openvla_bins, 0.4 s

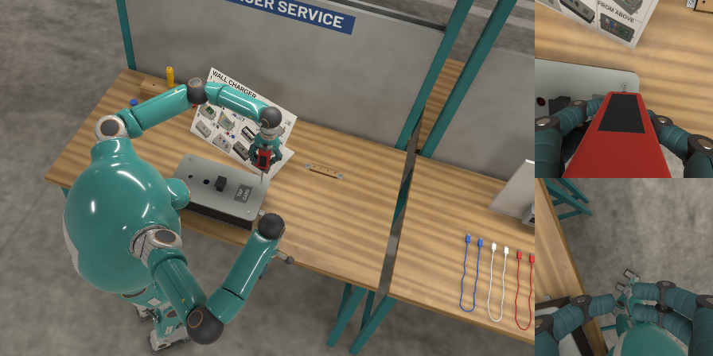R -8 262 1557, -8 57 82, -49 69 -53, 15, tips 0 -17 129, 12 15 130, -12 15 130. L -12 -64 1882, -10 57 82, 97 25 -5, 35, tips 0 25 144, 12 -27 146, -12 -27 146. Base. Camera 1737, 8 -58 -81

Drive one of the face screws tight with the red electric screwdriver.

128 128 128 128 128 128 30 128 128 128 128 128 128 128 128 128 128 127 126 128 128 128 40 128 127 127 128 127 129 128 127 129 128 128 128
